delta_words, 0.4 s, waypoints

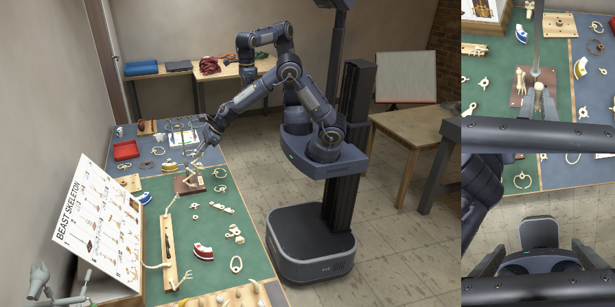R 53 472 1322, 0 100 0, -21 0 98, 110. L -173 684 1172, -63 76 -16, -24 1 97, 10. Base. Camera 849, -2 51 86, 100 5 0

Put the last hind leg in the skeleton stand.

R left 1 L left 50 down 37 away 16 tipaway 0 close 10 B500500500
